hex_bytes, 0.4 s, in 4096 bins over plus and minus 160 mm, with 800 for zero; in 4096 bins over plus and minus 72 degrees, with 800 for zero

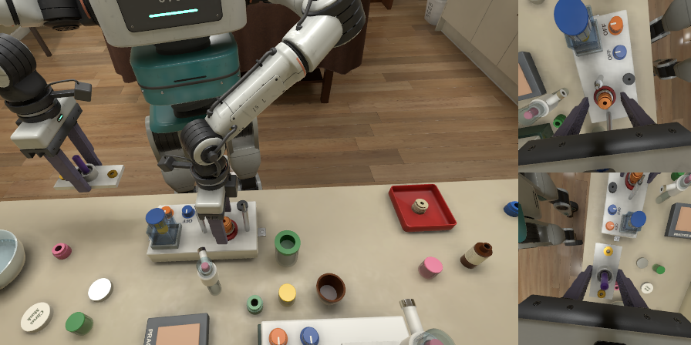R -386 455 399, 0 100 0, 2 0 -100, 57. L -106 582 347, 0 100 0, 3 0 100, 75. Base. Camera 663, -3 76 65, 100 4 0

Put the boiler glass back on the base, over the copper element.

8008008008008008009927707D54DA7FA85F7F8690800800800
